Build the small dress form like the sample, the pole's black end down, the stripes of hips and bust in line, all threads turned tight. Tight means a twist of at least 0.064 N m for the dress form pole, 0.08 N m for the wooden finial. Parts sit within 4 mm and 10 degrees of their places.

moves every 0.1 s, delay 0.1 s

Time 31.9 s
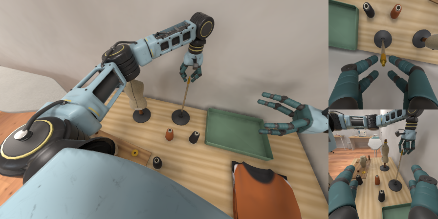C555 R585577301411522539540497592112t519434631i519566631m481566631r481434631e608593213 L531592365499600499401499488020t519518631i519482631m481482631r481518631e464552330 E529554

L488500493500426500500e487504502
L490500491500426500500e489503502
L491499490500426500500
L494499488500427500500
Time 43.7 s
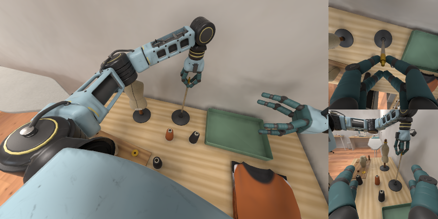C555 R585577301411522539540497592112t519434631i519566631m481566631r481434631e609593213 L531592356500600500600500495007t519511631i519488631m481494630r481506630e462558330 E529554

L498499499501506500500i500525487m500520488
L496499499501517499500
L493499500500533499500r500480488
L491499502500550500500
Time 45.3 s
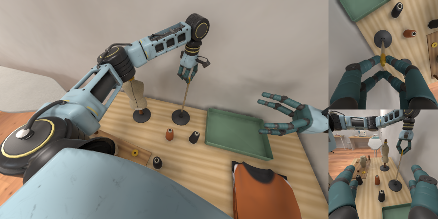C555 R585577301411522539540497592112t519434631i519566631m481566631r481434631e609593213 L528592364500600499424499435006t519510631i519488631m481495630r481505630e461553330 E529554

L511499502500573500500
L511499500500573500500
L511499497500574500500
L511499495500574499500
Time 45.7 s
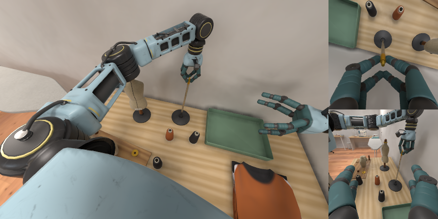C555 R585577301411522539540497592112t519434631i519566631m481566631r481434631e609593212 L532592365499600499402499520006t519510631i519488631m481495630r481505630e467551329 E529554

L510499492500574499500
L508499490500574499500e505497499
L506499489501574500500e504497499
L504499488500573500500e502496499
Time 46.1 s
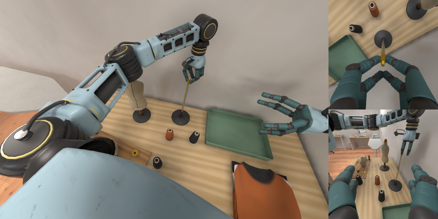C555 R585577301411523539540497592112t519434631i519566631m481566631r481434631e609593212 L536593363500600500448500585006t519510631i519488631m481495630r481505630e468551328 E529554

L502499487500573500500e499498500
L499499487500573500500e496499501
L497499487500574500500e492500501
L494499487500574500500
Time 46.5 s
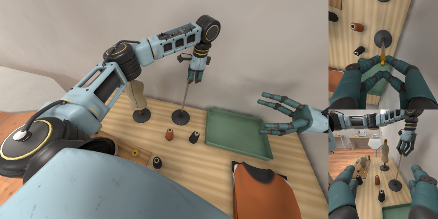C555 R585577301411522539540497592112t519434631i519566631m481566631r481434631e609593212 L536592359500600500525500597006t519510631i519488631m481495630r481505630e466550329 E529554

L493499489500568500500
L493499491500557500500
L494499494500540500500
L495499497500523500500
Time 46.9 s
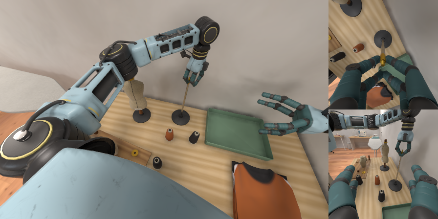C555 R585577301411522539540497592112t519434631i519566631m481566631r481434631e609593212 L534592357500600501580499560006t519510631i519488631m481495630r481505630e463551330 E529554

L497499498
hold
hold
hold
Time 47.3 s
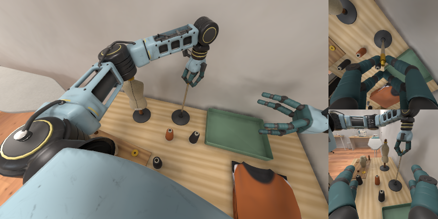C555 R585577301411522539540497592112t519434631i519566631m481566631r481434631e609593212 L534592356500600501585500553006t519510631i519488631m481495630r481505630e463551330 E529554

hold
hold
hold
L498498498
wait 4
Lt500492497i500513495m500510495r500490495
L499499499500498500500t500499500i500499500m500499500r500499500
L500499500500489500500t500502500i500498500m500498500r500502500
L502499501500476500500t500504500i500496500m500496500r500504500
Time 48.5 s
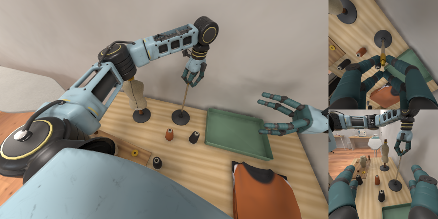C555 R585577301411522539540497592112t519434631i519566631m481566631r481434631e609593212 L534592356500600500583500555010t519512632i519486632m481492630r481506630e463551330 E529554

L503499503500458500500t500507499i500493499m500492500r500510500
L504499506500443500500t500507499i500495499m500491500r500510500e511498498
L504500509500433500500t500503500i500498500m500493501r500508501e512498497
L503500511500428500500e511498496
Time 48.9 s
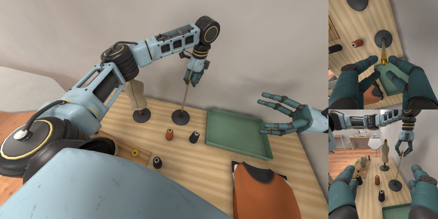C555 R585577301411522539540497592112t519434631i519566631m481566631r481434631e609593213 L536592358500600500543500590022t519519631i519481631m481484630r481516631e466551329 E529554

L501500511500427500500e511498497
L498499511501426500500m500498500
L496499510501427500500r500501500
L493499509501427500500m500499500
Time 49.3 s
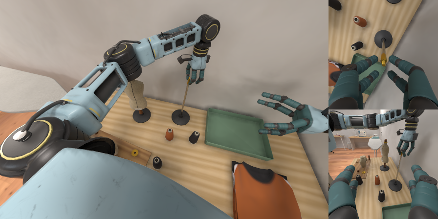C555 R585577301411522539540497592112t519434631i519566631m481566631r481434631e609593213 L536592362499600500474500597020t519518631i519482631m481483631r481517631e468550329 E529554

L491499508500427500500
L489500507500426500500e497502501
L488500505500426500500e494501501
L487500503500426500500e492501502
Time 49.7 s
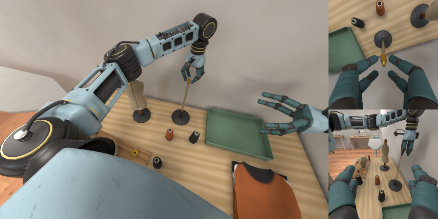C555 R585577301411522539540497592112t519434631i519566631m481566631r481434631e609593213 L534592365499600500412499548020t519518631i519482631m481482631r481518631e467551329 E529554

L487499500500426500500e490504501
L487499498500427500500e489503502
L487499496500427500500
L488500494500427500500
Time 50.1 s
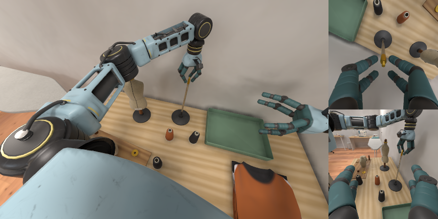C555 R585577301411522539540497592112t519434631i519566631m481566631r481434631e609593213 L530592365499600500408499460020t519518631i519482631m481482631r481518631e463552330 E529554

L490500491500426500500
L491500490500426500500
L493499488500426500500e491504501
L495499488500426500500
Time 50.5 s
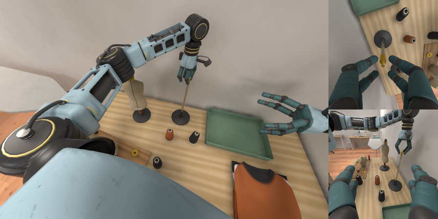C555 R585577301411522539540497592112t519434631i519566631m481566631r481434631e609593213 L527592362500600500466499406020t519518631i519482631m481482631r481518631e459554330 E529554

L498499487500426500500
L501500487500426500500
L503500488500426500500
L505500489500427500500
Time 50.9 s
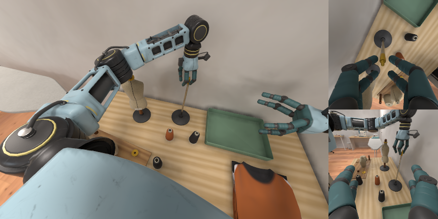C555 R585577301411522539540497592112t519434631i519566631m481566631r481434631e609593213 L527592359500600500535500406020t519518631i519482631m481482631r481518631e458555330 E529554

L507499490500427500500e508502499
L509499492500428500500
L508499495500437500500
L506499497500450500500
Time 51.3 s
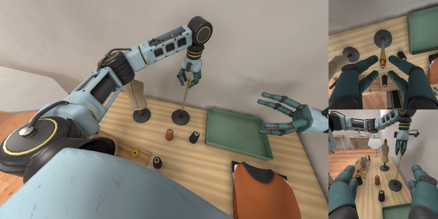C555 R585577301411522539540497592112t519434631i519566631m481566631r481434631e609593213 L530592356500600500595500468020t519518631i519482631m481482631r481518631e460557330 E529554

L503500498501469500500
L501500498501484500500
hold
hold
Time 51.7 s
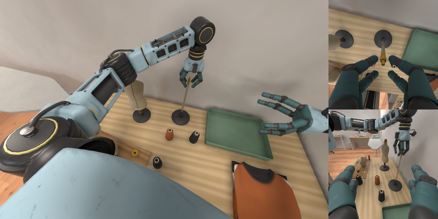C555 R585577301411522539540497592112t519434631i519566631m481566631r481434631e609593213 L531592356500600501600500495020t519518631i519482631m481482631r481518631e461557330 E529554

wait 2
Lt500495500i500505500m500505500r500495500
hold
Lt500495500i500505500m500505500r500495500
Lt500495500i500505500m500505500r500495500
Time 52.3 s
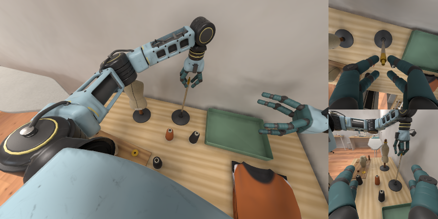C555 R585577301411522539540497592112t519434631i519566631m481566631r481434631e609593213 L531592356500600501600500495014t519515631i519485631m481485631r481515631e461558330 E529554

Lt500495500i500505500m500505500r500495500
Lt499500500i500501500m500505500r500495500
Lm500505500r500495500
Lt500500499m500505500r500495500
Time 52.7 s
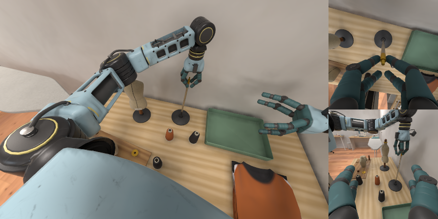C555 R585577301411522539540497592112t519434631i519566631m481566631r481434631e609593213 L531592356500600501600500495009t519512632i519487632m481490631r481510631e461558330 E529554

Lt500495498i500507497m500503498r500496498
Lt500490497i500514495m500510495r500490495
Lt500489496i500516493m500512493r500488493
hold
L498499500500506500500i500516493r500489494
